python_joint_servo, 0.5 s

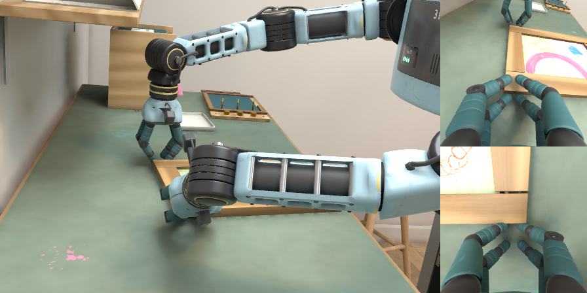R joints 77 18 -90 52 -98 80 -155, 597 -158 18, 0 -2 -100, 99 16 0, 12, tips 20 -15 131, 19 13 131, -19 14 131, -19 -14 131. L joints 45 35 -51 66 -71 67 -161, 555 116 29, 5 -82 -58, -98 -17 14, 4, tips 19 10 131, 19 -10 131, -19 -10 132, -19 10 132. Torso joints 672. Base. Camera 641 898 396, -16 -94 -31, -99 13 10
right.servo_j([1.346, 0.323, -1.574, 0.905, -1.715, 1.391, -2.709])
right.gripper.move(0.012)
right.move_thumb(0.020, -0.015, 0.131)
right.move_index(0.019, 0.013, 0.131)
right.move_middle(-0.019, 0.014, 0.131)
right.move_ring(-0.019, -0.014, 0.131)
left.servo_j([0.792, 0.616, -0.884, 1.148, -1.243, 1.169, -2.814])
left.gripper.move(0.004)
left.move_thumb(0.019, 0.010, 0.131)
left.move_index(0.019, -0.010, 0.131)
left.move_middle(-0.019, -0.010, 0.132)
left.move_ring(-0.019, 0.010, 0.132)
torso.move(0.672)
base.move(0.000, 0.000, 0.000)

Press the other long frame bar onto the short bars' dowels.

right.servo_j([1.346, 0.319, -1.575, 0.900, -1.715, 1.390, -2.707])
right.gripper.move(0.010)
right.move_thumb(0.021, -0.013, 0.131)
right.move_index(0.019, 0.014, 0.131)
right.move_middle(-0.019, 0.014, 0.132)
left.servo_j([0.784, 0.611, -0.880, 1.144, -1.238, 1.161, -2.821])
left.move_middle(-0.019, -0.021, 0.135)
left.move_ring(-0.019, 0.018, 0.133)
